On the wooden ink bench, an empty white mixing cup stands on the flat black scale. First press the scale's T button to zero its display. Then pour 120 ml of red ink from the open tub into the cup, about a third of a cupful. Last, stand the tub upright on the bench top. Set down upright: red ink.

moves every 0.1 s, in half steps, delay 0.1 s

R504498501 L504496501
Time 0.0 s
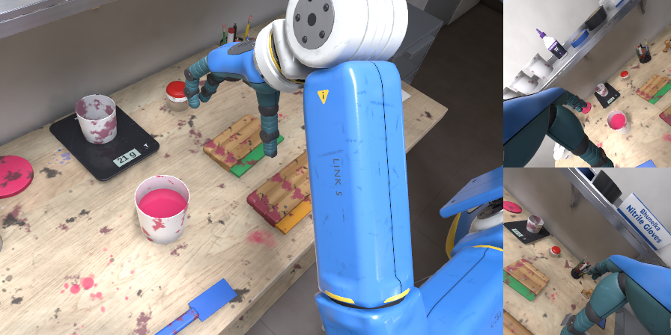C550 R563615444500600500426500567096t515488623i521606624m504606625e647588477 L507595344500600500574500433096t515512623i521394624m504394625e547603272

Lt507496501i500497499m500499500
Lt537474501i501491496m500491499
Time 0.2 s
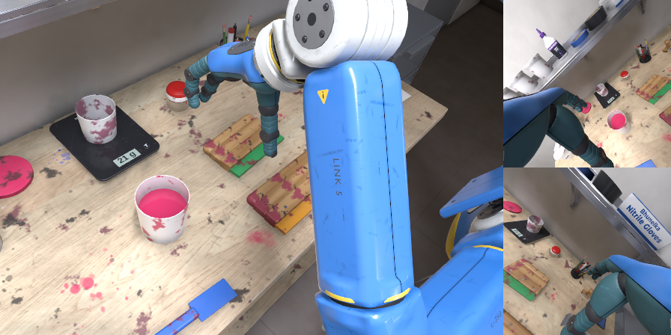C550 R563615444500600500426500567096t515488623i521606624m504606625e647588477 L507595344500600500574500433096t517511623i521394624m504394625e547603272

Lt558443487i503475486m500478495
Lt550418467i505470479m500461483
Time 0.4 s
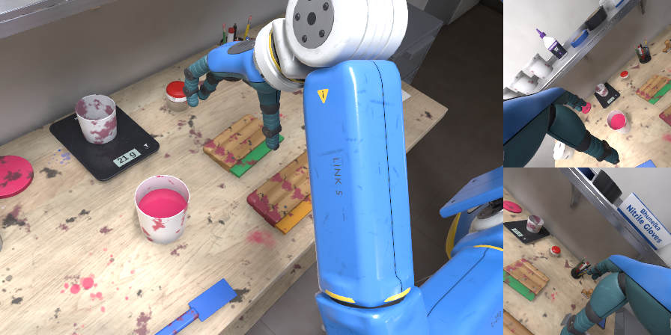C550 R563615444500600500426500567096t515488623i521606624m504606625e647588477 L507595344500600500574500433089t552489624i522385620m504384624e547603272

Lt510412453i504472478m500465479
Lt486438464i503484484
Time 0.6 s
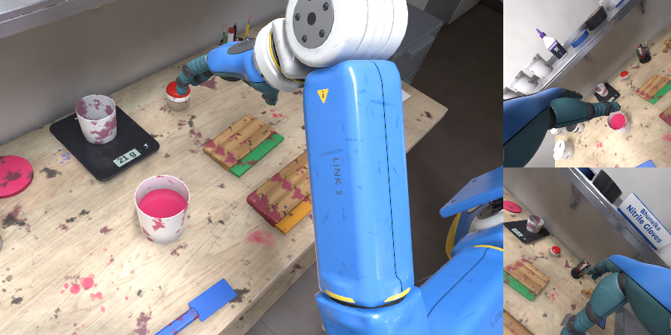C550 R563616444500600500426500567096t515488623i521606624m504606625e647588477 L507595344500600500574500433055t579431596i525365607m504356611e547603272

Lt480467480i501495495m500491491
L504498499t490490494i499502502m500498499
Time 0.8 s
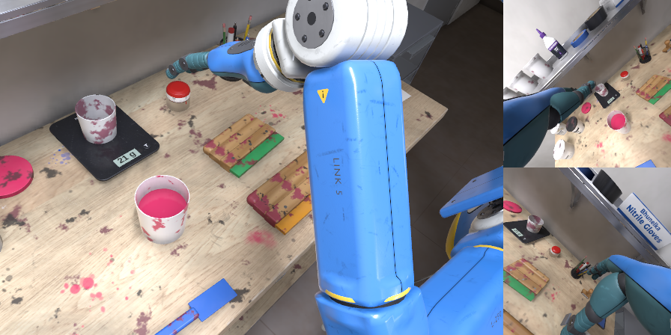C550 R563616444500600500426500567096t515488623i521606624m504606625e647588477 L507595344500600500574500433035t567405579i526360601m504350604e547603272

Lt495505505i493524518m500519514
Lt492520512i491557526m500574519
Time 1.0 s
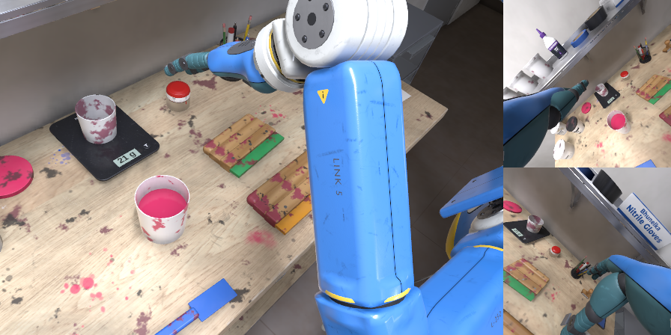C550 R563615444500600500426500567096t515488623i521606624m504606625e647588477 L507595344500600500574500433025t559400578i524367608m504352608e547603272

Lt482535511i493578518m501601485
L504496501t471543501i497560505m502581455
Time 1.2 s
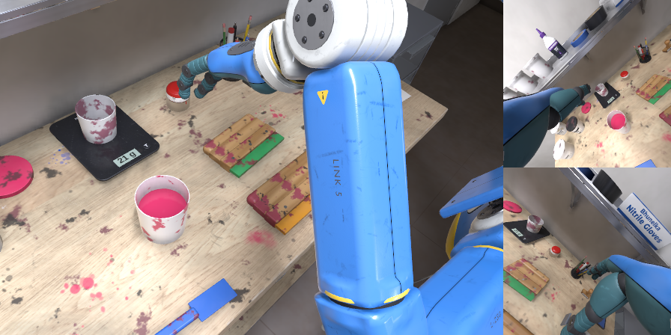C550 R563615444500600500426500567096t515488623i521606624m504606625e647588477 L507595344500600500574500433000t551417588i517417629m504421621e547603272

Lt471537492m502536454
Lt481523493i500507498m501507478
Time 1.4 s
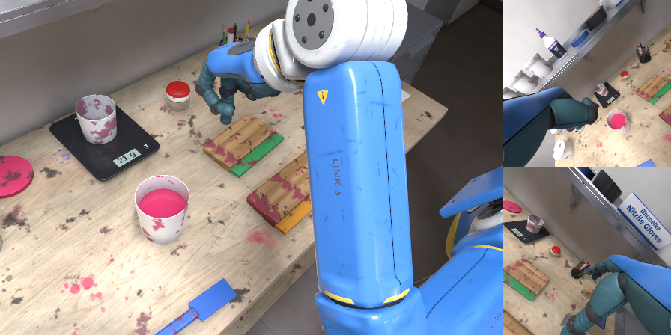C550 R563615444500600500426500567096t515488623i521606624m504606625e647588477 L507595344500600500574500433000t537437587i516443627m505454587e547603272

Lt491511498i500503499m501501494
Lt496503498i501504499m500500498
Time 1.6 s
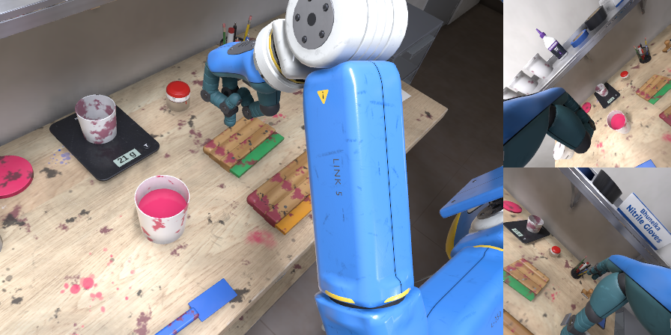C550 R563615444500600500426500567096t515488623i521606624m504606625e647588477 L507595344500600500574500433000t525453582i516447626m506456576e547603272

L499502508t497502499i500504499
L493512519t498502499i500503499
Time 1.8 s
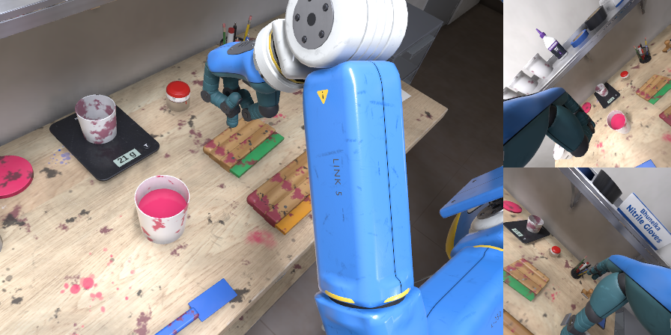C550 R563615444500600500426500567096t515488623i521606624m504606625e647588477 L507595345500600500574500433000t522455581i517450625m506456575e547603272

L483524538500502500500t499501499
L472538556500504500500
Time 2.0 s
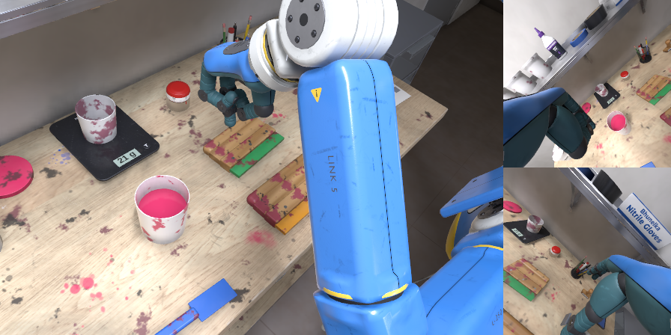C550 R563615444500600500426500567096t515488623i521606624m504606625e647588477 L505598348501600500574499433000t521456581i517452624m506456575e547602273

L464548569500504502500e493474515
L456556576502504502500e471502536
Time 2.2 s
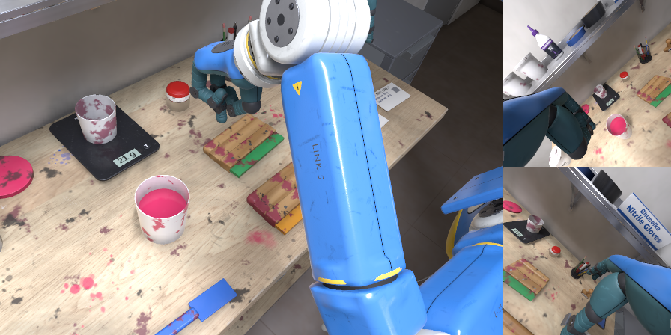C550 R563615444500600500426500567096t515488623i521606624m504606625e647588477 L502602353501600499573499432000t521456581i517452624m506456575e547600273

L455560582502506500500
L454562587502506500500
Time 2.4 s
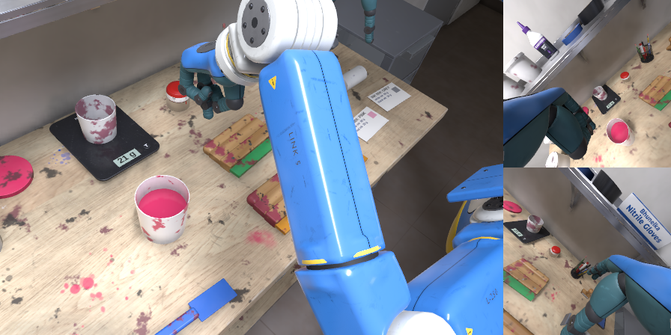C550 R563615444500600500426500567096t515488623i521606624m504606625e647588477 L496609362501600500572499430000t521456580i517452624m506456575e542601279

L455562586500506502500
L457564582
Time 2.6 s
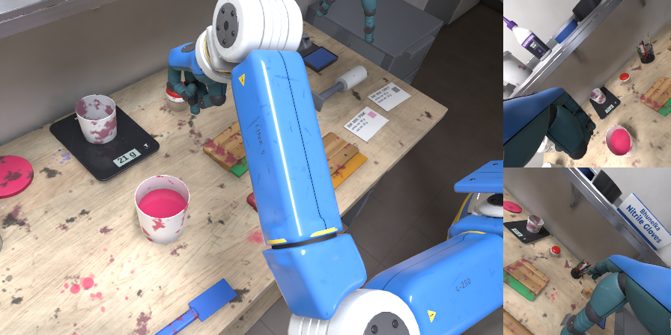C550 R563616444500600500425500567096t515488623i521606624m504606625e647588477 L491616371501600500571499429000t521456580i517452624m506456575e536607286

L458566580502504502500
R506496499 L460566580502504502500
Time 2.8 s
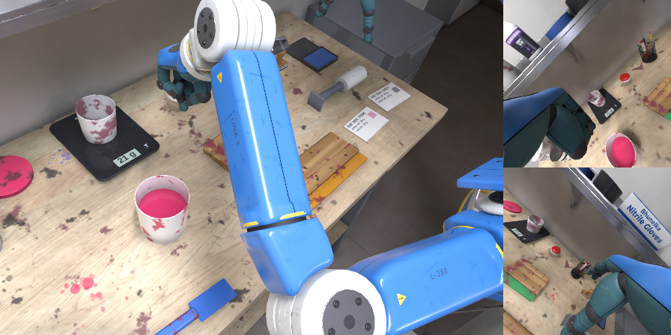C550 R563616444500600500425500567096t515488623i521606624m504606625e647588477 L486623379501600499570499428000t521456580i517452624m506456575e533612293

L460566578502506502500
L458568578
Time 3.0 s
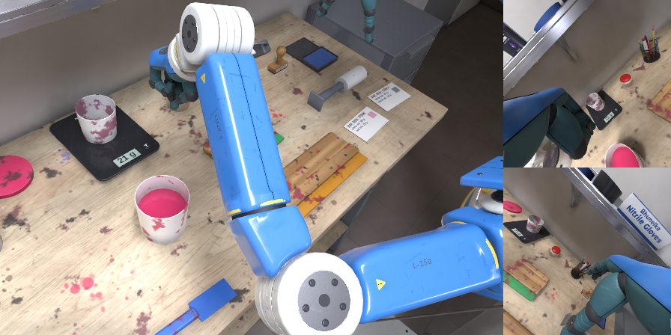C550 R563615444500600500425500567096t515488623i521606624m504606625e647588477 L483628385500600500569500427000t521456580i517452624m506456575e531614297

L459572574500504500500
L461574572500506500500
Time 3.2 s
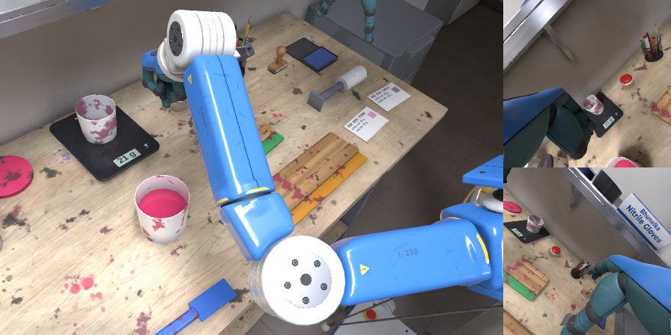C550 R563615444500600500426500567096t515488623i521606624m504606625e647588477 L477637394501600500567499426000t521456580i517452624m506456575e528620308

L461578570502506502500
L464578569502504502500
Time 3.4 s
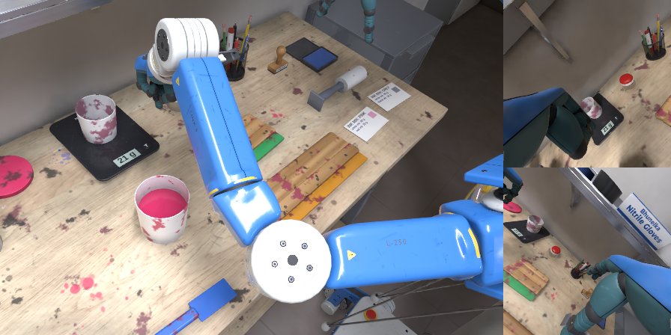C550 R563615444500600500426500567096t515488623i521606624m504606625e647588477 L473645402501600500565499424000t521456580i517452624m506456575e527623315

L464584565502504502500
L467586559500506502500
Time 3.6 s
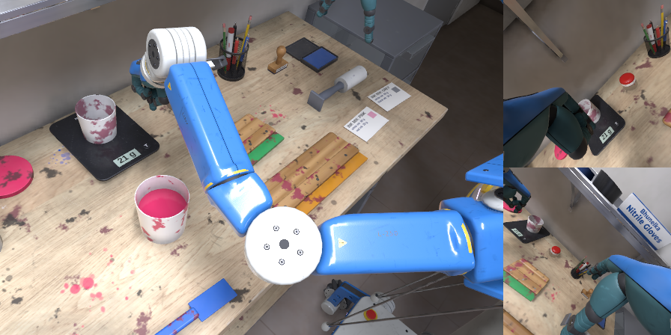C550 R563615444500600500426500567096t515488623i521606624m504606625e647588477 L469654408501600500564499423000t521456580i517452624m506456575e527627322

L470590554500506502500
L475596548502506502500
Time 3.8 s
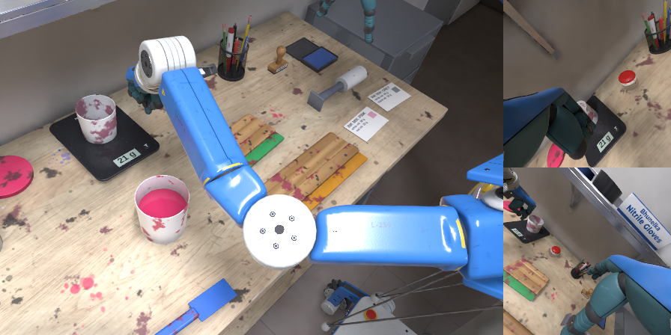C550 R563615444500600500426500567096t515488623i521606624m504606625e647588477 L467661413500600499563499422000t521456580i517452624m506456575e527629325

L479596537502506502500
L485594526
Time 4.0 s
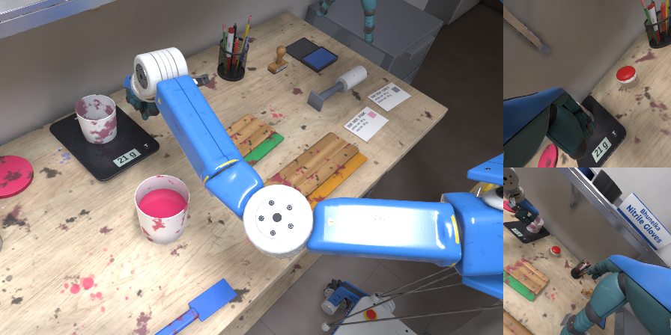C550 R563615444500600500426500567096t515488623i521606624m504606625e646588477 L463673418500600500561500421000t521456580i517452624m506456575e529634335

L491580515502504500500
L499560508
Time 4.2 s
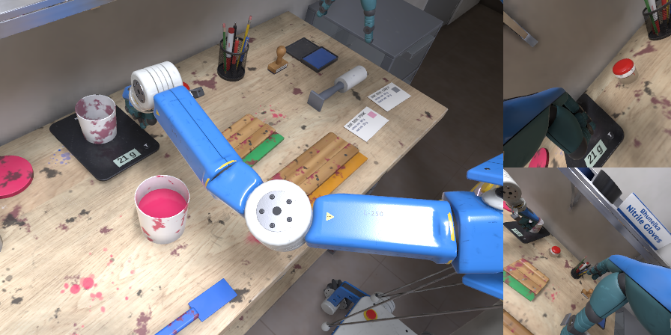C550 R563615444500600500425500567096t515488623i521606624m504606625e646588477 L462682420500600500560500420000t521456580i517452624m506456575e530637338

L502532502
L504510501500500502500
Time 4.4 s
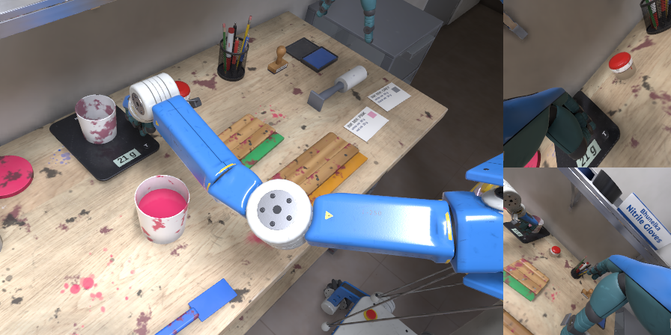C550 R563615444500600500425500567096t515488623i521606624m504606625e646588477 L462686421500600500559500419000t521456580i517452624m506456575e531638339

hold
hold
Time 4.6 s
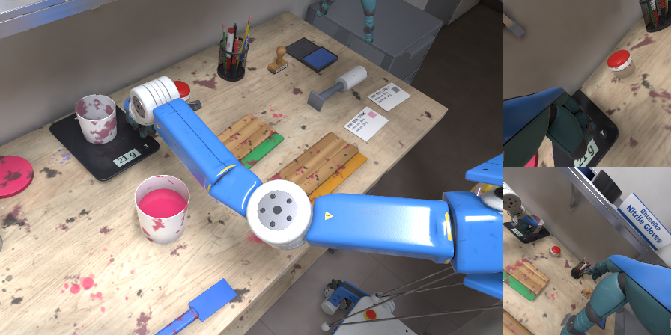C550 R563615444500600500425500567096t515488623i521606624m504606625e646588477 L462687421500600500559500419000t521456580i517452624m506456575e531638339

hold
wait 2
L504494499
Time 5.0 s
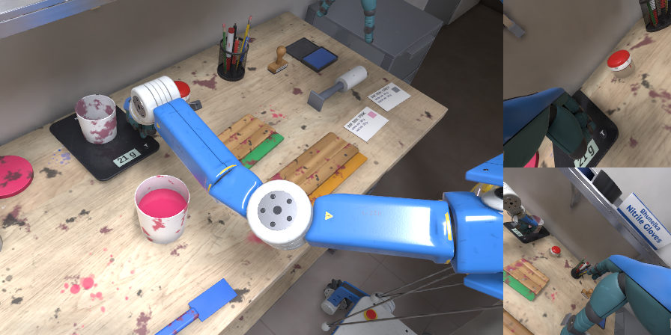C550 R563615444500600500426500567096t515488623i521606624m504606625e646588477 L462687421500600500559500419000t521456580i517452624m506456575e531638339

L506492499
hold
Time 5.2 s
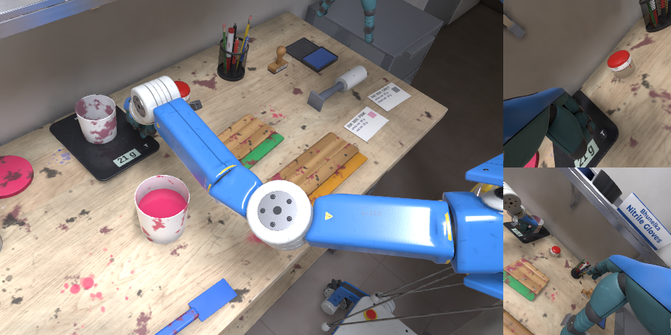C550 R563615444500600500426500567096t515488623i521606624m504606625e646588477 L462686421500600500559500419000t521456580i517452624m506456575e531638339

L504494499
hold
hold
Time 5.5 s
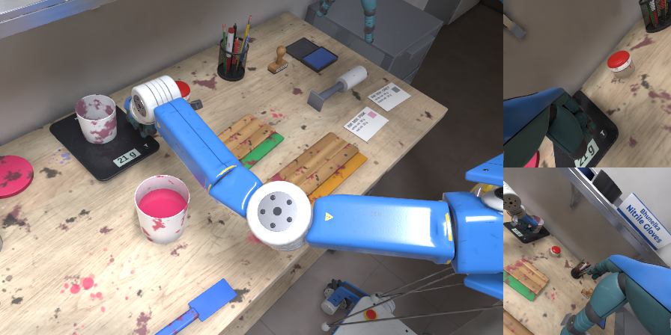C550 R563615444500600500426500567096t515488623i521606624m504606625e646588477 L462686421500600500559500420000t521456580i517452624m506456575e531638339

L504508501500502500500
L506520501
L506526501
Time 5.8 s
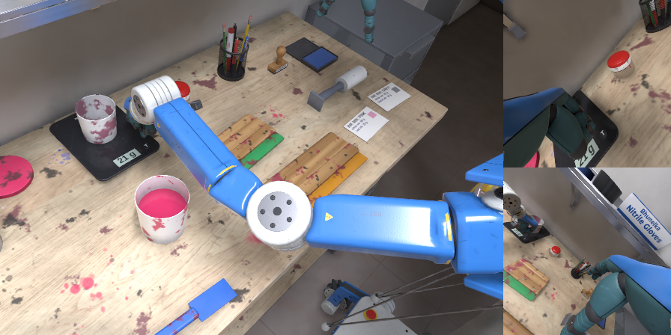C550 R563615444500600500426500567096t515488623i521606624m504606625e646588477 L462687421500600500559500419000t521456580i517452624m506456575e531639339

L504526501
L504522499
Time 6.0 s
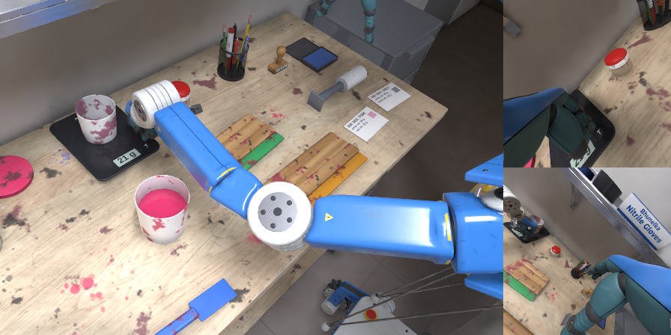C550 R563615444500600500426500567096t515488623i521606624m504606625e646588477 L462690421500600500559500419000t521456580i517452624m506456575e532640340

L504518499
L504514499
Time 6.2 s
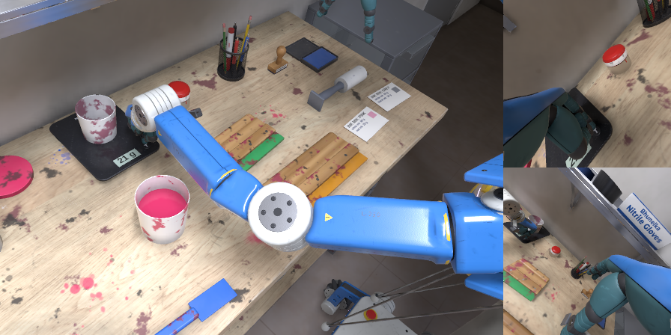C550 R563615444500600500426500567096t515488623i521606624m504606625e646588477 L462693421500600500559500419000t521456580i517452624m506456575e532641340

L504518499
hold
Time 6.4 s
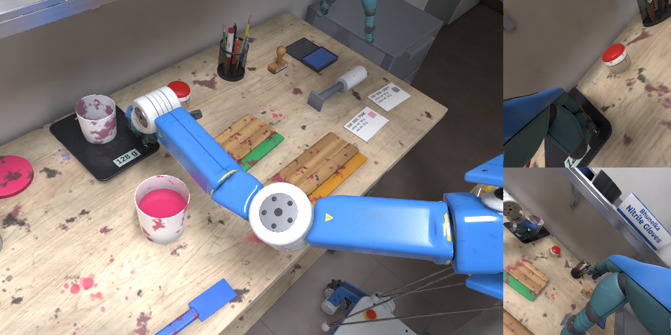C550 R563615444500600500426500567096t515488623i521606624m504606625e646587477 L462693421499600501559501419000t521456580i517453624m506456575e532641340

Li500499500
L503518496
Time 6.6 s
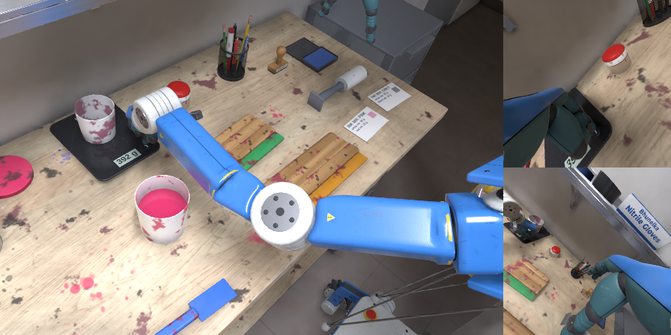C550 R564615444500600500425500567096t515488623i521606624m504606625e646588477 L462693421499600501559501419000t521456580i518454624m506456575e533641341

Li500499500
hold
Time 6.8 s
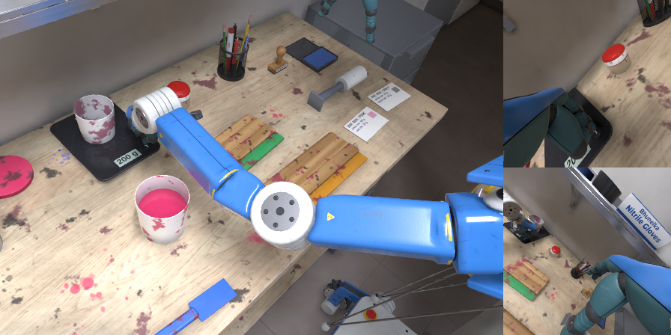C550 R563615444500600500426500567096t515488623i521606624m504606625e646588477 L462693421499600501559501419000t521456580i518455623m506456575e533641341

L505508495i499497501e498494500
L505492493i499497502
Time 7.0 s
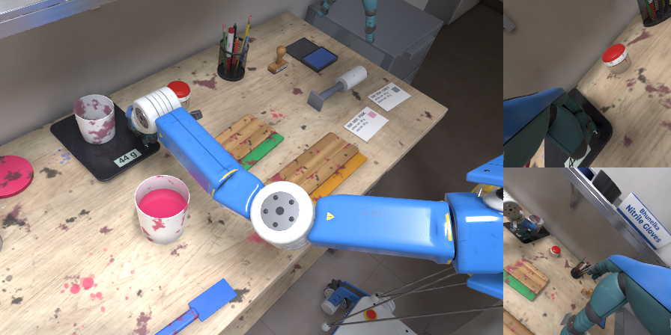C550 R563615444500600500426500567096t515488623i521606624m504606625e646588477 L462693421499600501559501419000t521456580i518455623m506456575e532641341

L507466485i499496502
L511434473i500498501
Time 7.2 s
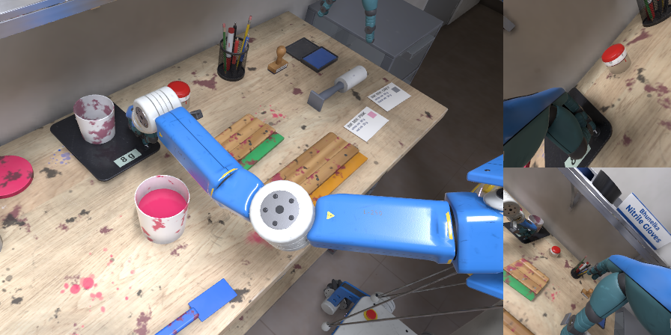C550 R563615444500600500425500567096t515488623i521606624m504606625e646588477 L463693421500600500559500419000t521456580i517453624m506456575e532640340

L515416460507496497500
L519422450517486495500i500501500
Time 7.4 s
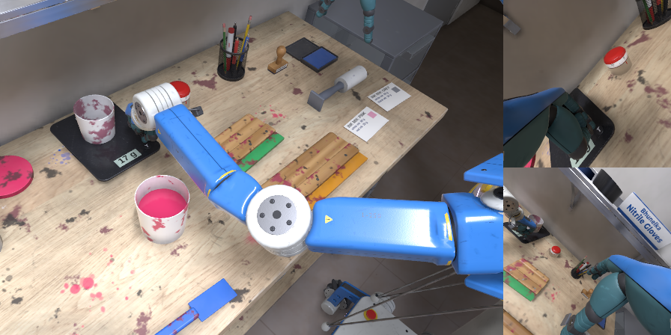C550 R563616444500600500425500567096t515488623i521606624m504606625e646588477 L463686418500600500559500419000t521456580i517451625m506456575e530638332

L520438443524478492500i500501500
L518450440528474491500
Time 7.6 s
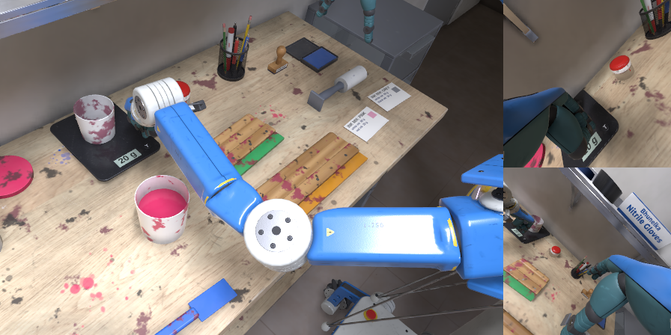C550 R563615444500600500425500567096t515488623i521606624m504606625e647587477 L465678413502600507564505423000t521456580i517451625m506456575e530638322

L519456436530474489500
L522462433530474489500
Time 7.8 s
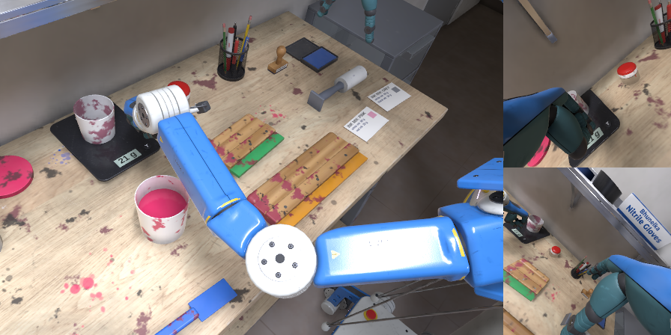C550 R563615444500600500425500567096t515488623i521606624m504606625e647587477 L467674407504598517571510430000t521456580i517452625m506456575e531639313

L525466425530474491500
L527470424528474491500
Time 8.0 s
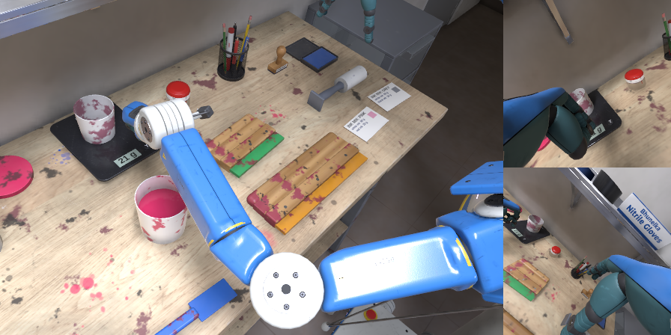C550 R563615444500600500425500567096t515488623i521606624m504606625e647587477 L468671402505597525575513436000t521456580i517452625m506456575e532640307

L528474422528474491500
L528480422530474491500
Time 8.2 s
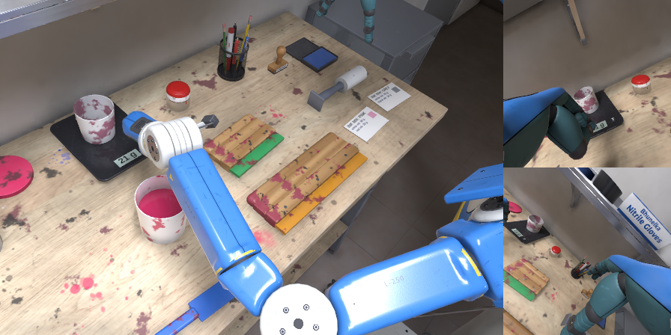C550 R563615444500600500425500567096t515488623i521606624m504606625e647588477 L471668395505593535581517445000t521456580i517452625m506456575e536640297

L528486422530474491500
L528488422528474491500
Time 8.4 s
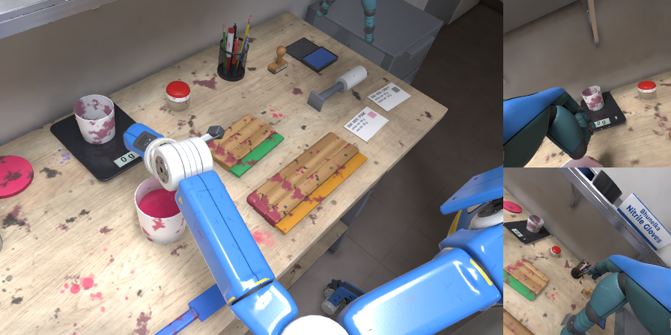C550 R563615444500600500425500567096t515488623i521606624m504606625e647588477 L473666388504589545587520454000t521456580i517452625m506456575e540641287

L528492422528474491500
L529498424530474489500
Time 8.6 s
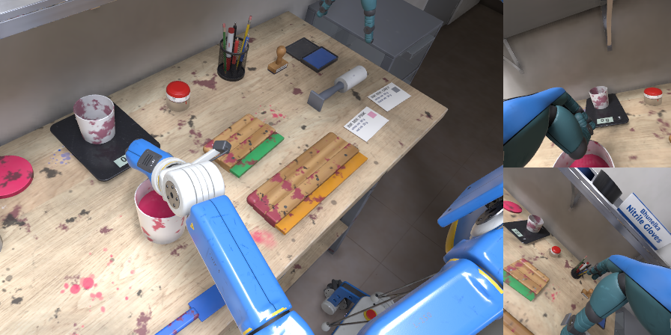C550 R563615444500600500426500567096t515488623i521606624m504606625e647588477 L476665380502584554591521464000t521456580i517452625m506456575e546641278

L527504428530476491500
L526510431528474491500
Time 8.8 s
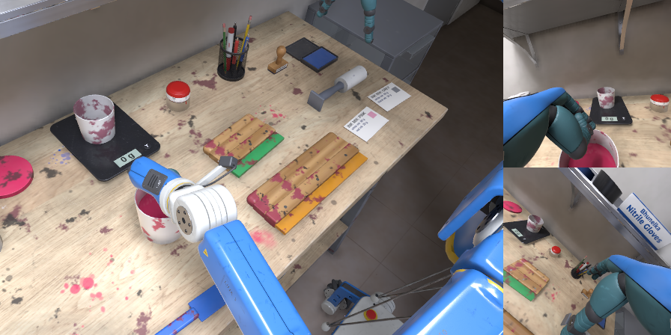C550 R563615444500600500426500567096t515488623i521606624m504606625e647588477 L479665371499576565595521478000t521456580i517452625m506456575e557644268

L525514435528474491500
L525516439530474491500
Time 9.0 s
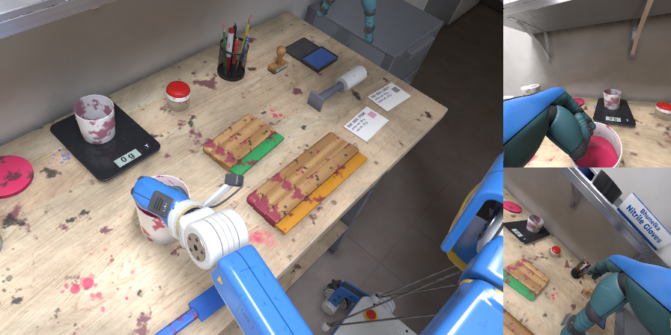C550 R563615444500600500426500567096t515488623i521606624m504606625e647588477 L480665366496571570597520486000t521456580i517452625m506456575e560647266

L522522445530474491500
L518526452528474491500
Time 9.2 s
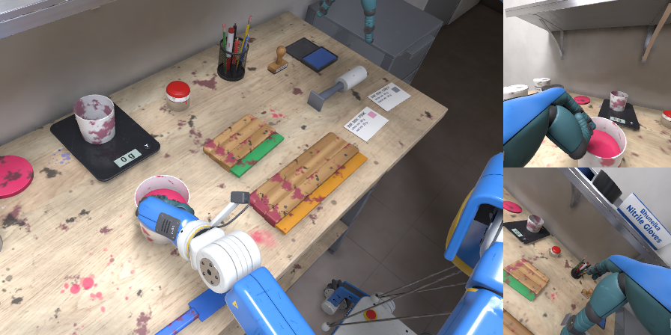C550 R563615444500600500426500567096t515488623i521606624m504606625e647588477 L483667358490562578599517499000t521456580i517452625m506456575e573656262

L517530462528474491500
L513532470528474491500
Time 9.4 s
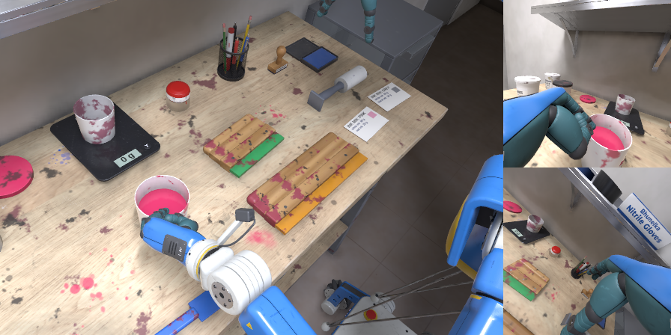C550 R563615444500600500426500567096t515488623i521606624m504606625e647588477 L484670354484554582599513510000t521456580i517452625m506456575e580664263

L512538480528474491500
L508538489528476493500
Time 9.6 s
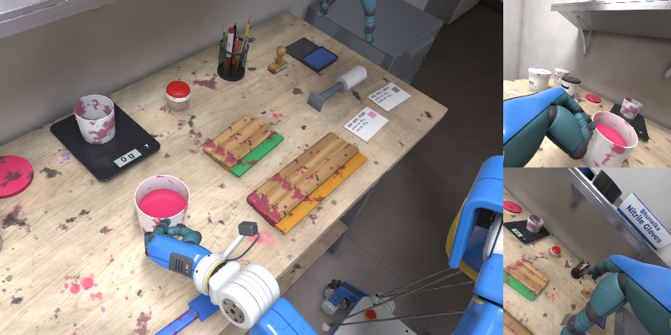C550 R563615444500600500426500567096t515488623i521606624m504606625e647588477 L485673352480549585598510517000t521456580i517452625m506456575e584667265

L507534497523480494500
L504526501517486495500
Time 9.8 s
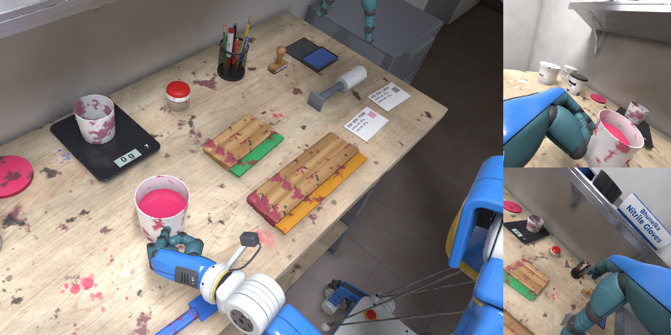C550 R563615444500600500426500567096t515488623i521606624m504606625e647588477 L485677350472539588596504528000t521456580i517452625m506456575e593678273

L504516503509490497500
hold
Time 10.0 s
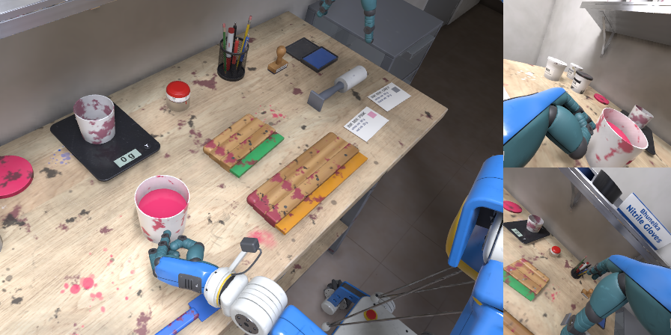C550 R563615444500600500426500567096t515488623i521606624m504606625e647588477 L485679350470535589595501532000t521456580i517452625m506456575e594680275

hold
hold
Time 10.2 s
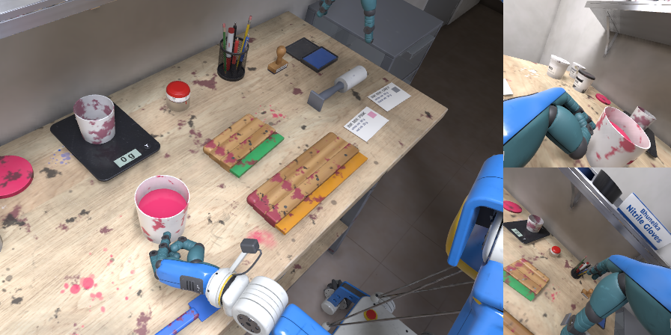C550 R563615444500600500425500567096t515488623i521606624m504606625e646588477 L485680351468534588594500534000t521456580i517452625m506456575e595681277

Lt499500502i499495501
Lt497505521i498474504m499496512
Lt496526539i499446499m498476533
